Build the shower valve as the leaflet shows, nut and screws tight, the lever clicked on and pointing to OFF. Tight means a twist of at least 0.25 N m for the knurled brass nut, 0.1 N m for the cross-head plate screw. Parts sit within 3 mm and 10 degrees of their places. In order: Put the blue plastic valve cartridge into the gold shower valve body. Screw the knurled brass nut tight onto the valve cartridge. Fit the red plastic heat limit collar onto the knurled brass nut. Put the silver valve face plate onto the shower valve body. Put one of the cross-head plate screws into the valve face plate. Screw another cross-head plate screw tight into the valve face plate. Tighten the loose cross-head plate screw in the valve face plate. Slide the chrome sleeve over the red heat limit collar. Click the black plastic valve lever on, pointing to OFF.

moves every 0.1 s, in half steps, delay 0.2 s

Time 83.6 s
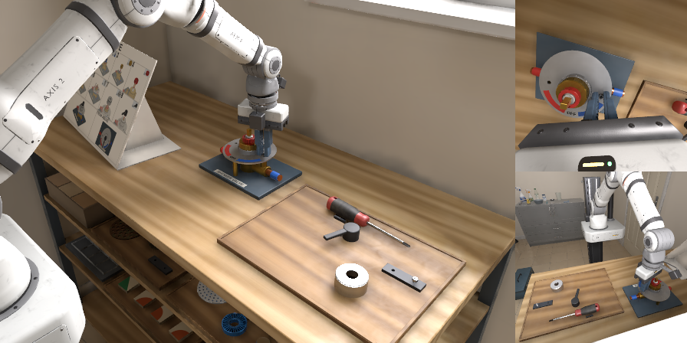C532 R499650506501600500592499460009e447541445

R500500498500500500510
R500500498500500500505
hold
hold
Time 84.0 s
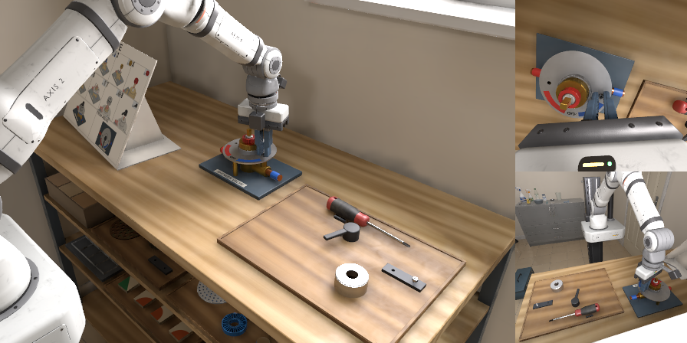C532 R499650506501600501591500460009e447541445

R498486500
R498460500
R501430496
R507408489
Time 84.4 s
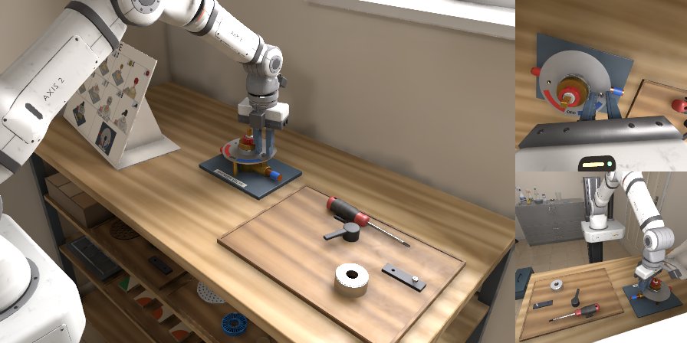C532 R499648506501600500592500460014e447541444

R525420465500488500500
R551458430498468501500
R567494408497448503500
R570510404497434503500
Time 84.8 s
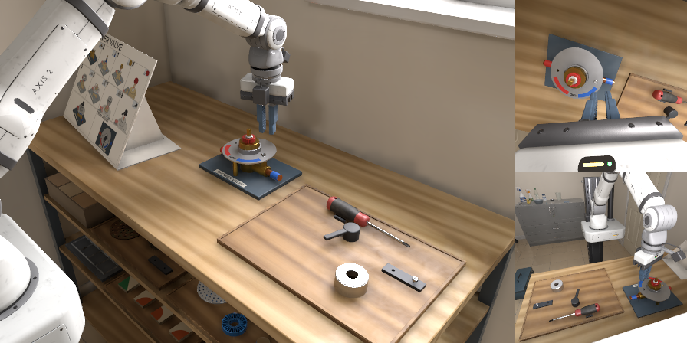C532 R503632501501600500594499466014e445533439

R567516406497424503500
R565520407497422503500
R567524408499422504500
R564524409499422504500
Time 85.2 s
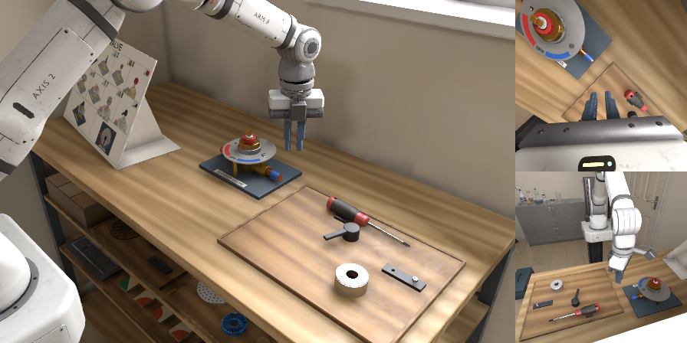C532 R517634480498600499599503515014e452532430

R564524409501422504500
R566524409501420502500
R566524409503420503500
R564524409504420501500
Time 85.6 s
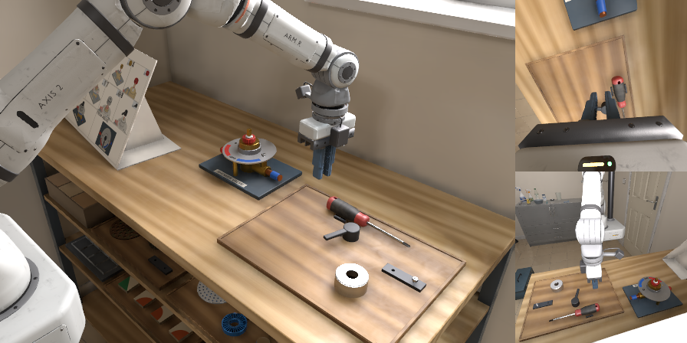C532 R531639461495600498575505566014e461536422

R566522409504422501500
R566524409502422499500
R566524411502422499500
R563522415505422497500
